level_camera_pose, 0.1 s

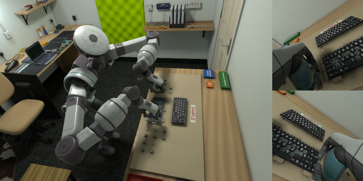R -1 917 771, -4 100 1, 96 4 -28, 5, tips 24 40 134, 26 76 136, 9 54 93. L 60 922 1022, 0 100 0, -99 0 15, 1, tips 24 -42 133, 27 -71 136, 9 -56 79. Camera 964, -7 65 76, 99 11 0
R500729443496600501596504472005t500500500i500500500m500500500 L515731506500600500401500515001t500500500i500500500m500500500

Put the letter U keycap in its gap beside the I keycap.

R495729429498600501595502470004 L513730494500600500401500515000t501496498i500505498m500501501
